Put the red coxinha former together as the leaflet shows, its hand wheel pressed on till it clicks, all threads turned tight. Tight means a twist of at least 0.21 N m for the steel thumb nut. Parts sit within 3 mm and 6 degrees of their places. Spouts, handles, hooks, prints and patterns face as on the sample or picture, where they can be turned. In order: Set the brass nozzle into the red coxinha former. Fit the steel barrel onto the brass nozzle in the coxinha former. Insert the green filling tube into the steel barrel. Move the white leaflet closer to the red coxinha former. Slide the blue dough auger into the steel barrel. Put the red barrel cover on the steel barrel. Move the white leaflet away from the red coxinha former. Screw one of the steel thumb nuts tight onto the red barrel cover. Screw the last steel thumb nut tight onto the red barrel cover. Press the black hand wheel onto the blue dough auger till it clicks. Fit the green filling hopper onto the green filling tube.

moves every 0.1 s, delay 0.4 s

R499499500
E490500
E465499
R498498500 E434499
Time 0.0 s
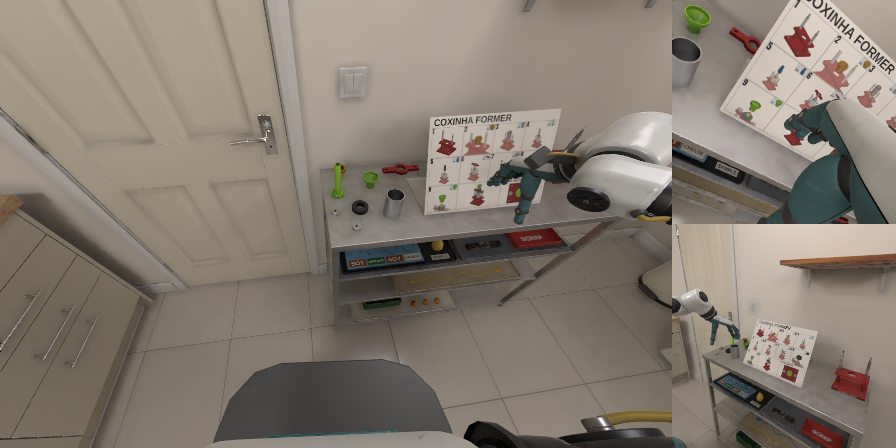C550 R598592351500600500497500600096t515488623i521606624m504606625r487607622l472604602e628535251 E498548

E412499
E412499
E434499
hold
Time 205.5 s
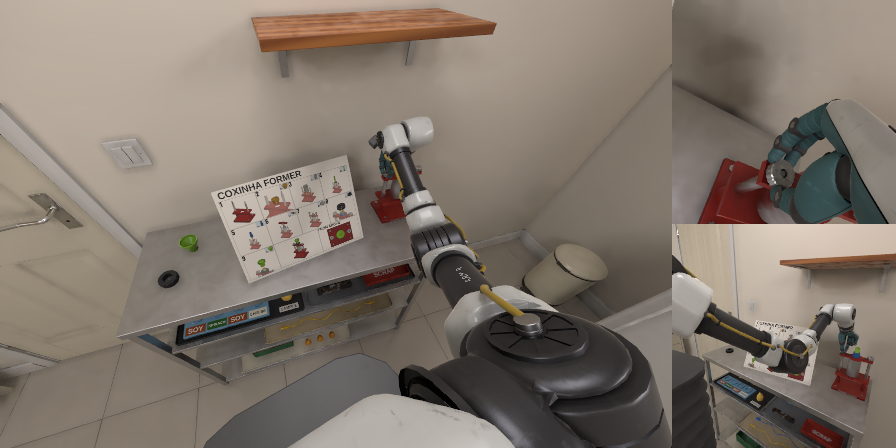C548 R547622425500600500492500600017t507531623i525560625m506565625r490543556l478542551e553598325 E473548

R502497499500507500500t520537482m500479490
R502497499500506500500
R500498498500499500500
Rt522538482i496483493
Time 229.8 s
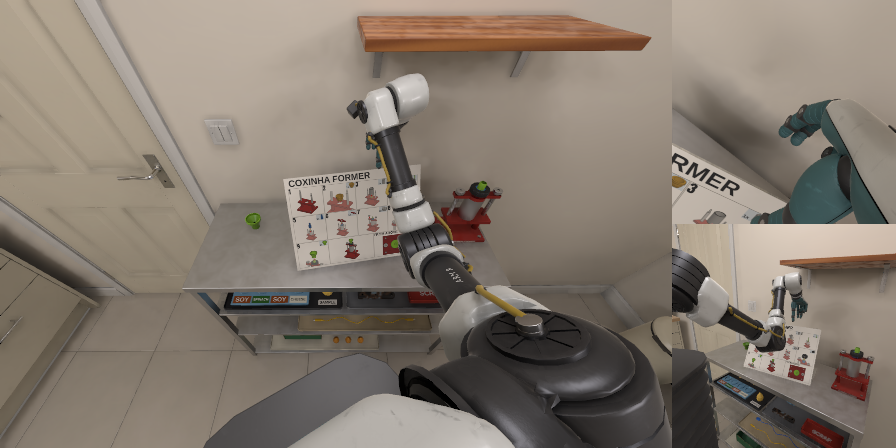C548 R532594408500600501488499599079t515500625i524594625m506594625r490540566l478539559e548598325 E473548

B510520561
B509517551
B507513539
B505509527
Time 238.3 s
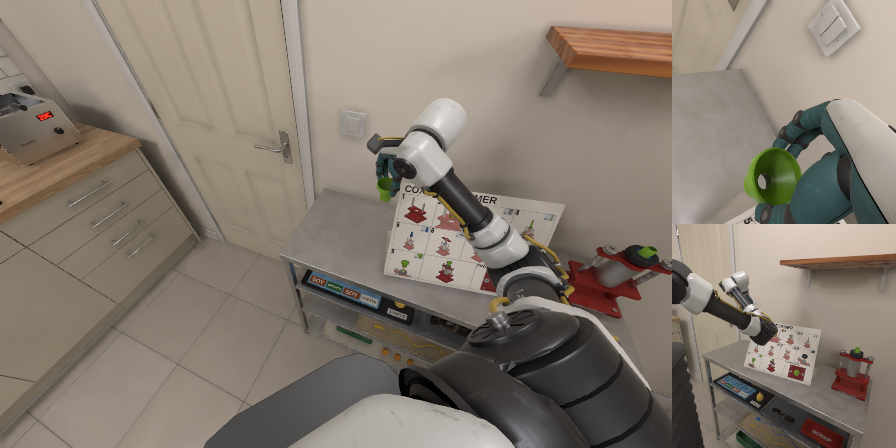C548 R537595377500600500477500597048t515511624i524574625m507574625r490543556l478541551e592595307 E473548

B492470423
B491470420
B491469419
B492469420
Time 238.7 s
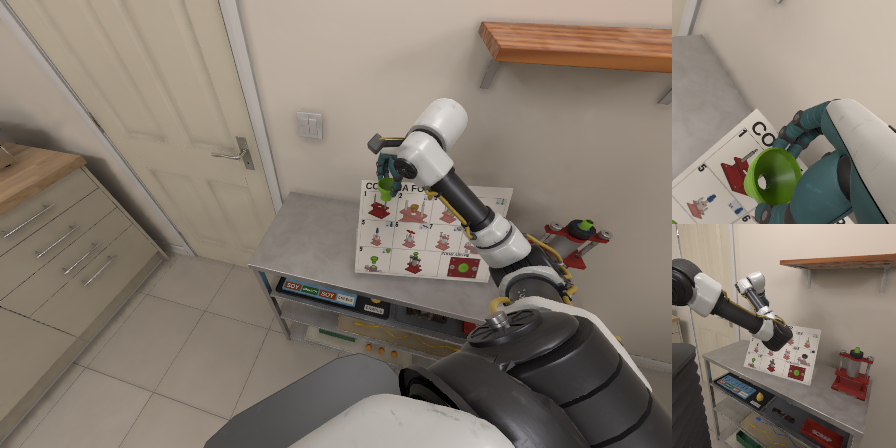C548 R537595377500600500477500597048t515511624i524574625m507574625r490543556l478541551e593595306 E473548

B492471425
B492473429
B493476437
B495480448
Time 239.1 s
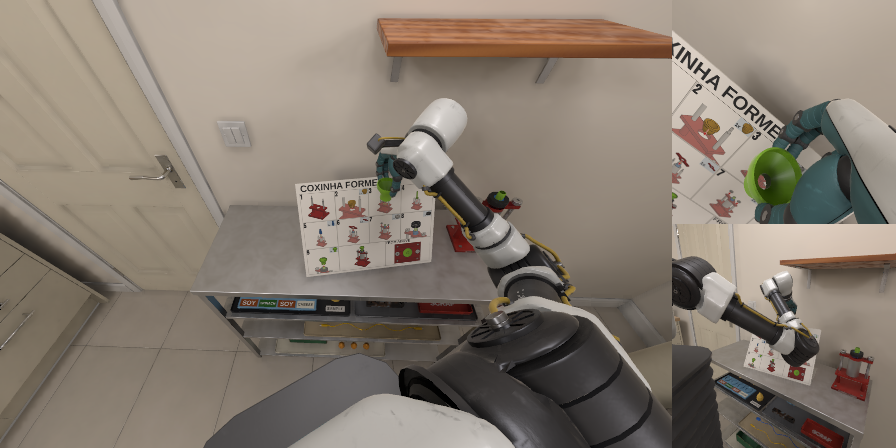C548 R536595377500600500477500597048t515511624i524574625m507574625r490543556l478541551e592595306 E473548

B497484459
R496498500500500499500 B498489471
B499494484
hold
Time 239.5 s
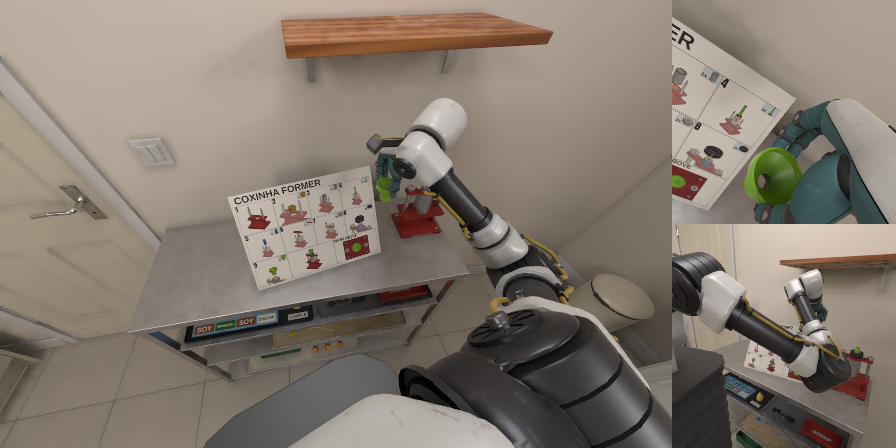C548 R536595376500600500477500597048t515511624i524574625m507574625r490543556l478541551e589595307 E473548

hold
hold
hold
hold
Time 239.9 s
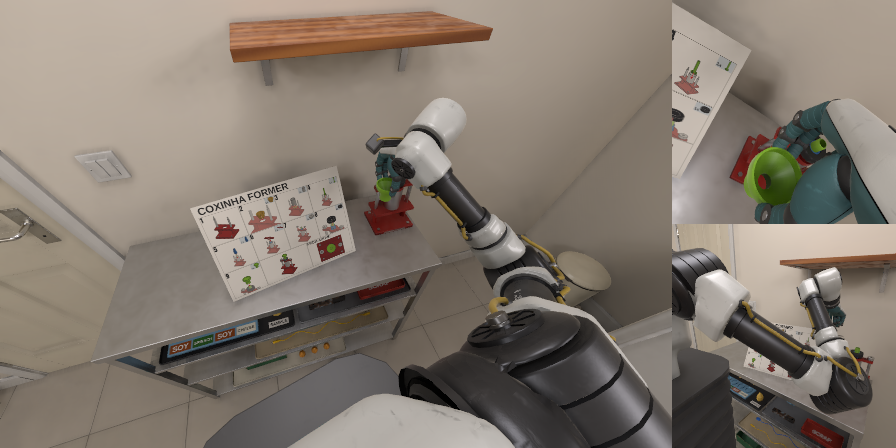C548 R536595376500600500477500597048t515511624i524574625m507574625r490543556l478541551e586596308 E473548

hold
hold
hold
hold
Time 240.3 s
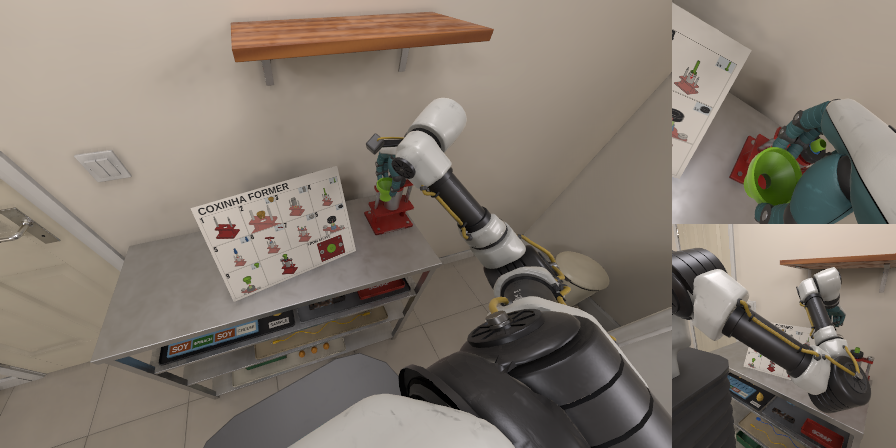C548 R537595377500600500477500597048t515511624i524574625m507574625r490543556l478542551e588596308 E473548

R502498508
R507498518
R512497531500499500500
R515496540500498500500
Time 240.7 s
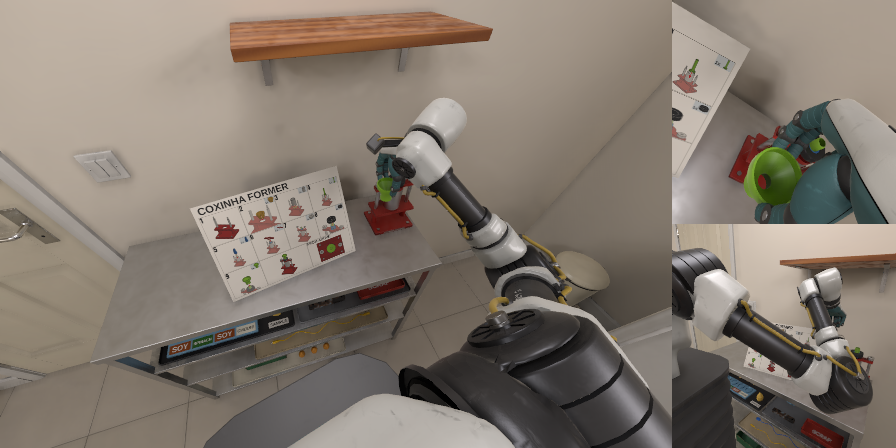C548 R537595377500600500477500597048t515511624i524574625m507574625r490543556l478541551e588596308 E473548

R518496546500498500500
R519496548
R520496548501499500500
R519496546501498500500
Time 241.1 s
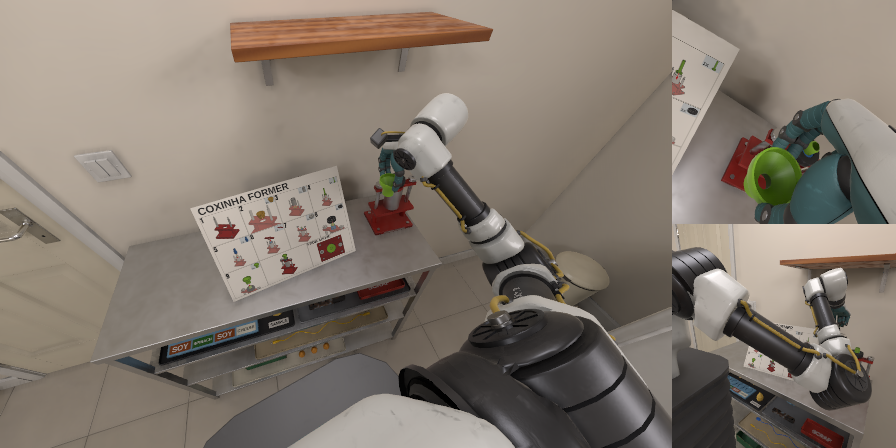C548 R540595385500600500476500597048t515511624i524574625m507574625r490543556l478541551e584595312 E473548

R517499539
R513503531501499500500
R509509520
R505513512501499500500
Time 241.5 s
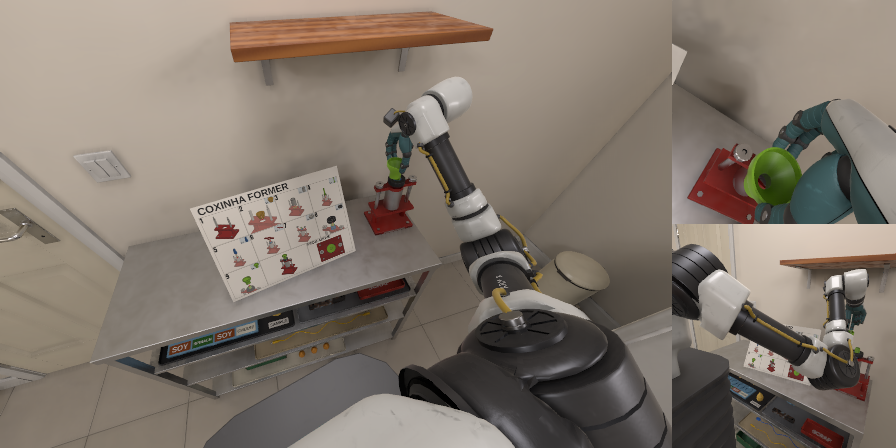C548 R548594403500600499474500597048t515511624i524574625m507574625r490543556l478541551e574593321 E473548

R503516505
R501515501
R500509498
R499502498
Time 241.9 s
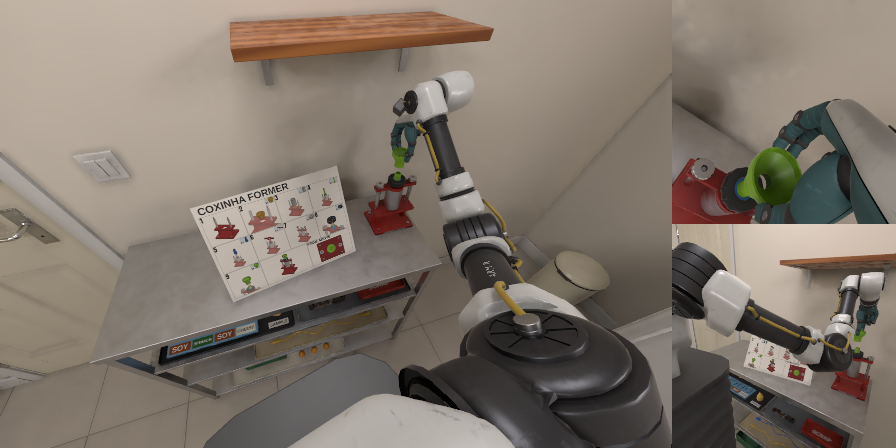C548 R553596415499600499472500596048t515511624i524574625m507574625r490543556l478541551e569590325 E473548

hold
hold
hold
Rt502520498m499490498
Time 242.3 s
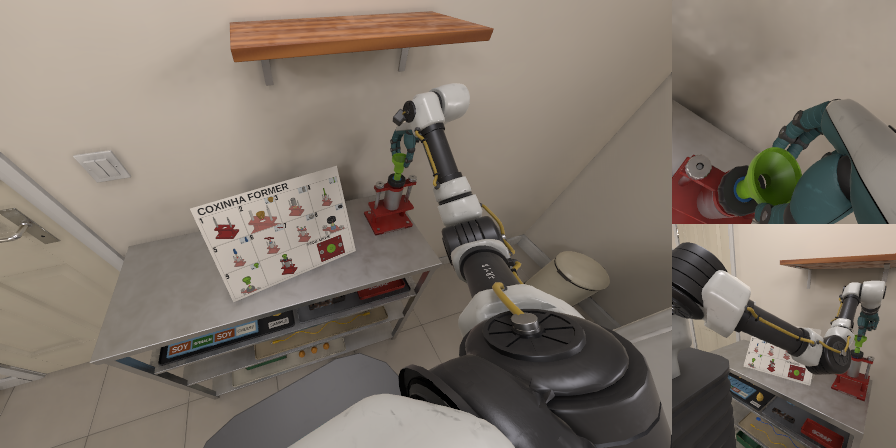C548 R554602416499600500472500596048t515511624i524574625m507574625r490543556l478541551e569592324 E473548

R500498497
hold
R500497497
hold
hold
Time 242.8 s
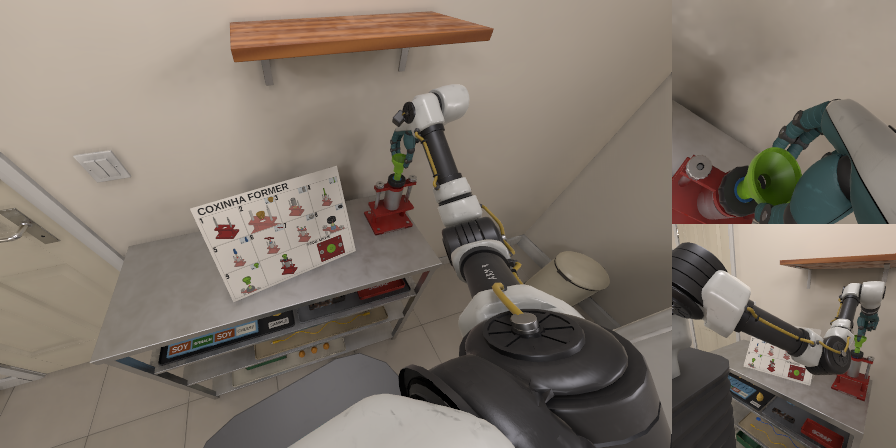C548 R554602416499600500472500596048t516511624i524574625m506574625r490543556l478541551e569592324 E473548

hold
hold
R500500499501500499500
R500501499501500498500
R499503499501500498500
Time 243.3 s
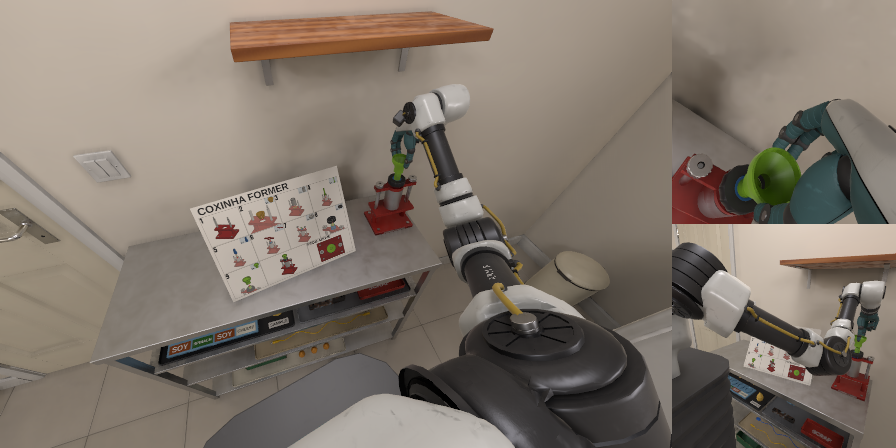C548 R554601416499600500472500596048t516510624i524573625m506574625r490543556l478541551e570592323 E473548

R499504498t500521497
R499505498
R500504498
R500504499
R499505498
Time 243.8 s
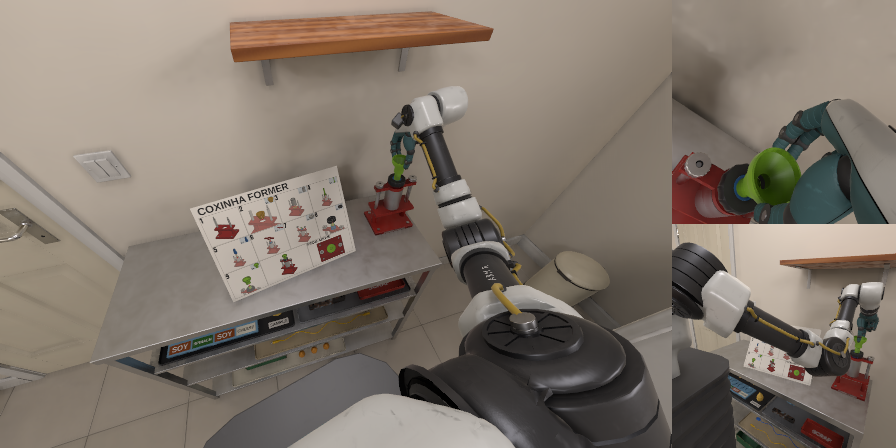C548 R554603416501600501472499596048t516510624i524573625m506574625r490543556l478541551e569593323 E473548

R499506498
R499506498
R500507499
R499507499
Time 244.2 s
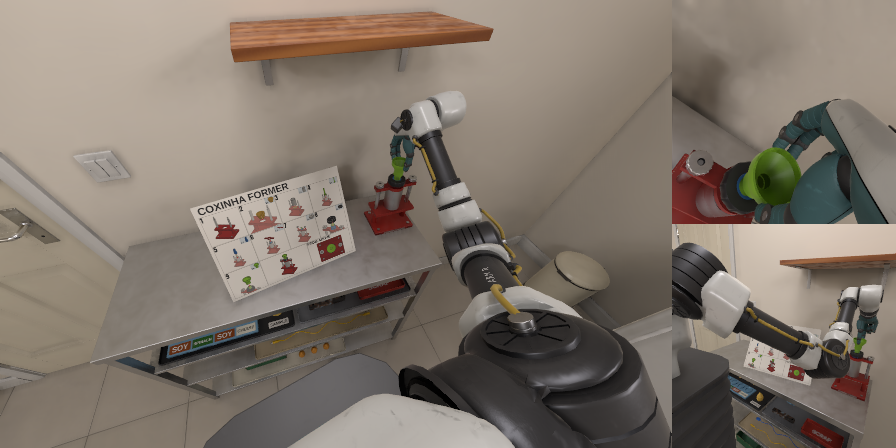C548 R554605416501600501472499596048t515511624i524573625m506574626r490543556l478541551e570594322 E473548

R499508499
R499508498
R500508498
hold
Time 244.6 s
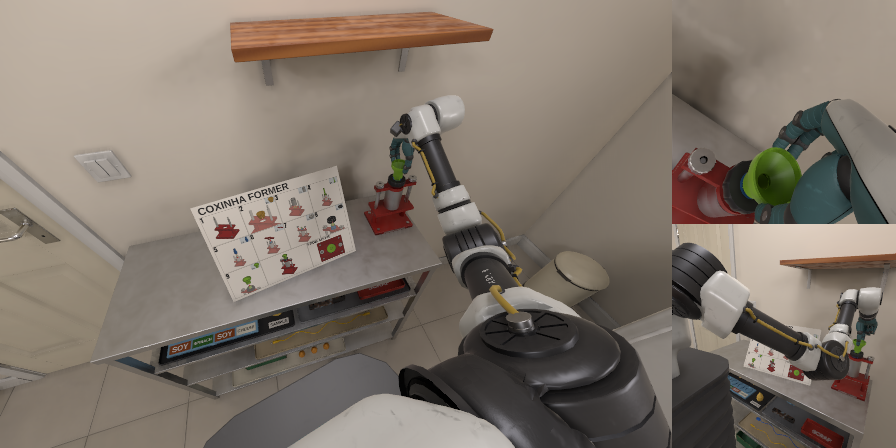C548 R554607416501600501472499596048t515511624i524573625m506574626r490543556l478541551e570595322 E473548

hold
R499503499t500512499i499494499m500494498
R499499498500500500500t500502500i500499500m500499500
R499499498t500498500i500502500m500502500
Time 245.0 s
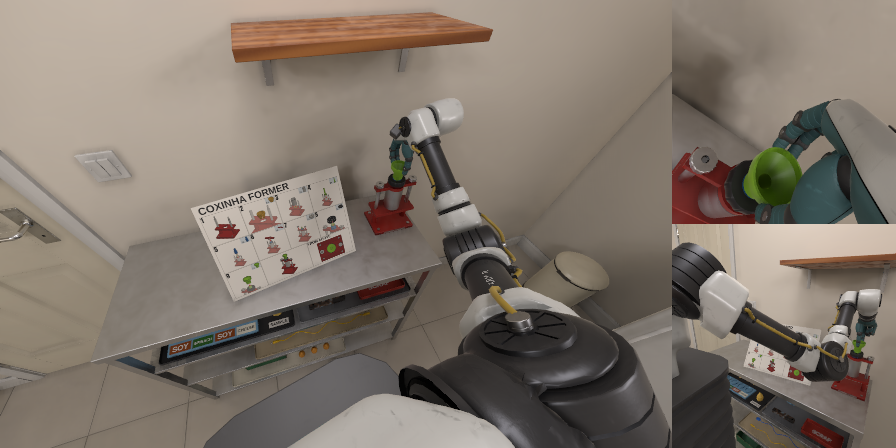C548 R554608417501600502472498596048t515511624i524573625m506574625r490543556l478541551e570595322 E473548

R500497498t500497500i500504500m500504500
R499488498t500493500i500511500m500511500r500499501l500499501
R500477497t500482500i500522500m500522500r500499502
R504470494t500488500i500519500m500519500r500498506l500499504
R510471489t500495500i500511500m500511500r500499504
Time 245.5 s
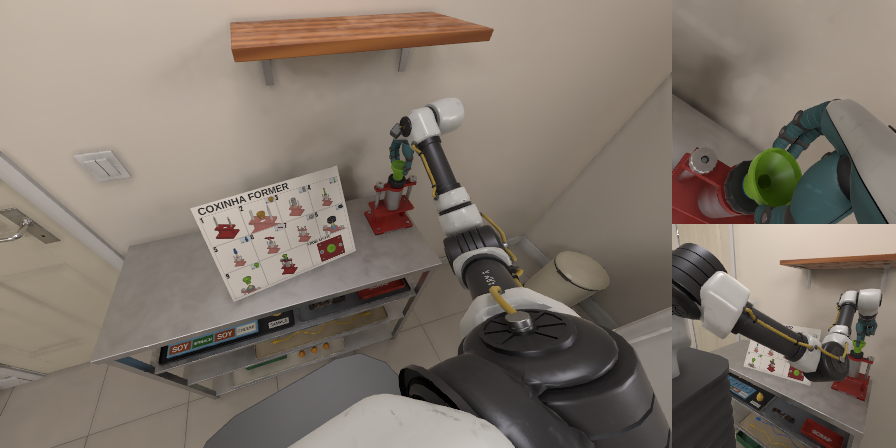C548 R554608416501600502472498596052t515508624i524575625m506575625r490543556l478541551e571595321 E473548

R518478482t500502500l501499506
R523487478t500502500r500498503
R523493478r500498503l501499504
R518495481r500499503l500500502
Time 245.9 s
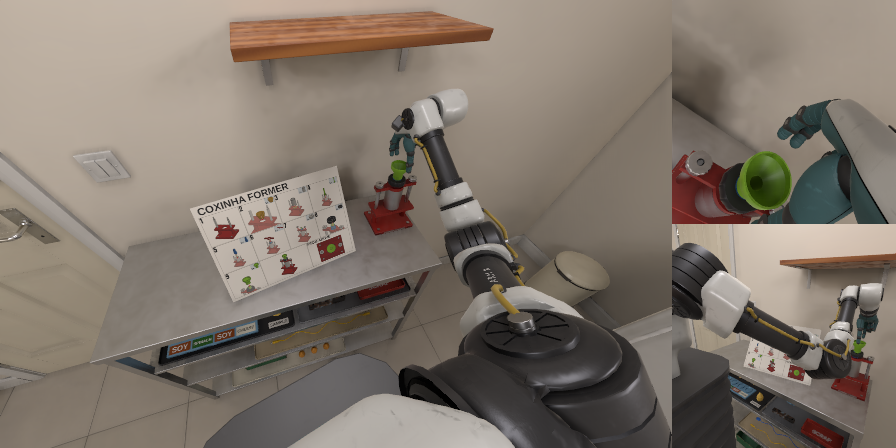C548 R555600415501600502472498596087t515494624i524596626m506596626r490541560l478540553e573592322 E473548

R509497488
Rr500501501l500500501
Rr500501501
Rr500501501
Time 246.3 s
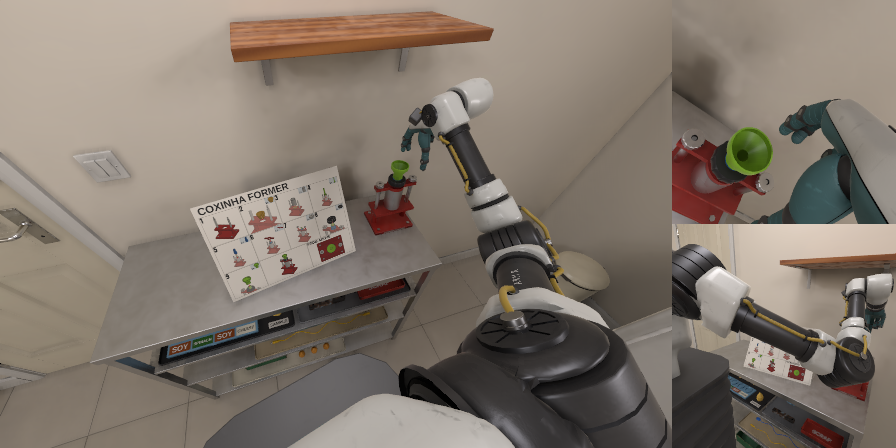C548 R563596408501600502472498596086t515496624i524597626m506597626r490539563l479539559e590585314 E473548

Rr500500501
R500498499r500500501
hold
hold
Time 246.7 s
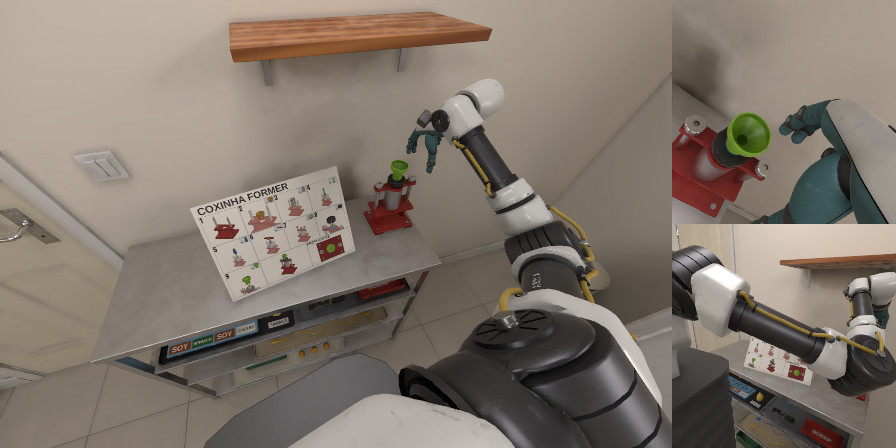C548 R565596406501600502472498596086t515496624i524597626m506597626r490540565l478539560e593584313 E473548

hold
hold
hold
hold
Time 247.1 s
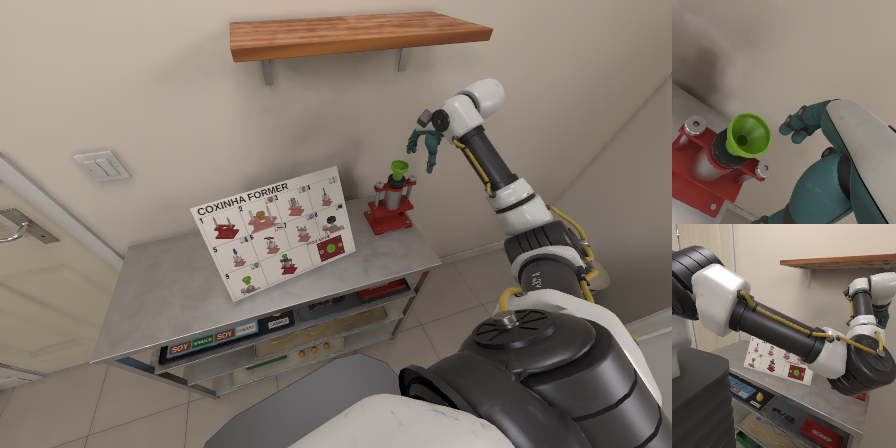C548 R565596406501600502472498596086t515496624i524597626m506597626r490540566l479539560e593583313 E473548

hold
hold
hold
hold
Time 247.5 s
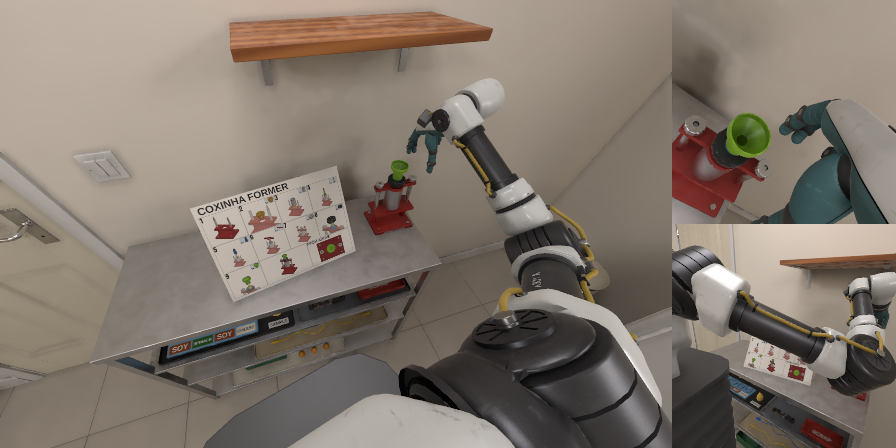C548 R565596406501600502472498596086t515496624i524597626m506597626r490540566l479539560e593583313 E473548

hold
hold
hold
hold
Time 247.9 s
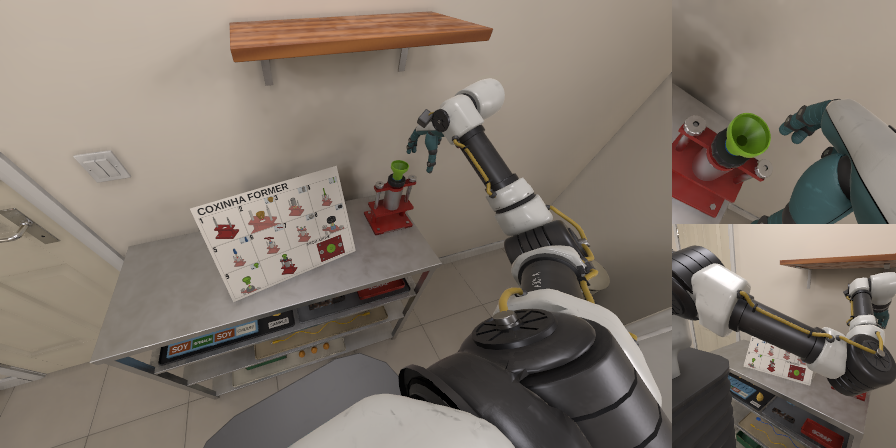C548 R565596406501600502472498596086t515496624i524597626m506597626r490540566l479539560e593583313 E473548

done
